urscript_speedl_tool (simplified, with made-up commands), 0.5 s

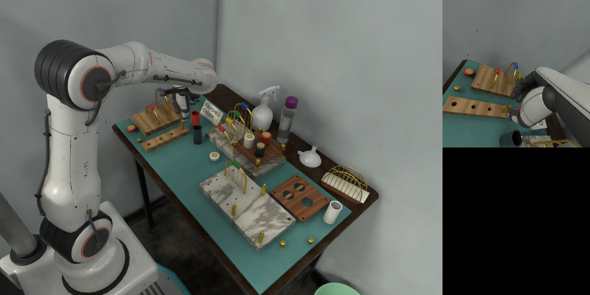R -116 691 911, -6 99 8, -32 -10 94, 29, tips 21 41 177, 34 92 178, 9 92 178, -14 57 94, -31 56 84. Base. Camera 808, 3 69 73, 100 -5 0

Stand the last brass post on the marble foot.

speedl(in_tool([-0.002, -0.001, 0.018, -0.01, 0.01, 0.02]), a=5)
rq_move(213)
set_thumb([0.000, 0.013, -0.001])
set_index([0.000, -0.007, 0.000])
set_middle([0.000, -0.006, -0.002])
set_ring([0.000, 0.000, -0.004])
set_little([0.001, 0.000, -0.004])
set_base([0.000, 0.000, 0.000])
